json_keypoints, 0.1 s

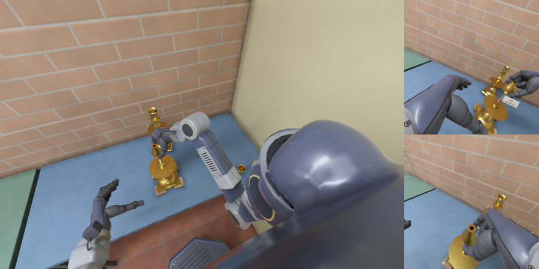R 469 -118 247, 1 45 -89, 100 -2 0, 22, tips 15 21 124, 15 71 125, 7 45 63, -10 43 56, -22 42 51. L 387 34 241, 31 -78 -55, -94 -33 -6, 96, tips 15 12 123, 21 -106 124, 4 -106 125, -13 -107 122, -28 -104 102. Base. Camera 93 -47 762, 50 -39 -77, -61 -79 0
{"right": {"points": [467.5, -172.6, 353.9, 448.3, -117.6, 247.0, 489.9, -118.5, 247.2], "thumb": [15.1, 21.2, 124.3], "index": [14.6, 70.8, 125.1], "middle": [6.5, 44.7, 63.0], "ring": [-10.0, 43.1, 55.5], "little": [-21.8, 41.5, 50.8]}, "left": {"points": [349.9, 126.8, 307.3, 332.1, 14.5, 237.7, 441.3, 52.9, 244.5], "thumb": [15.0, 12.0, 123.1], "index": [21.1, -105.6, 124.2], "middle": [4.0, -106.2, 125.3], "ring": [-12.6, -106.9, 121.5], "little": [-28.2, -104.4, 102.2]}, "base": [0.0, 0.0, 0.000]}

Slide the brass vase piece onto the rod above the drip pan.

{"right": {"points": [467.1, -173.1, 344.2, 455.6, -118.2, 237.3, 481.9, -118.8, 237.4], "thumb": [15.9, 40.2, 119.4], "index": [17.1, 52.3, 120.4], "middle": [6.5, 44.7, 62.9], "ring": [-10.2, 43.4, 55.3], "little": [-21.4, 41.5, 50.8]}, "left": {"points": [349.8, 126.9, 307.2, 332.1, 14.6, 237.6, 441.3, 53.0, 244.6]}, "base": [0.1, 0.0, 0.000]}
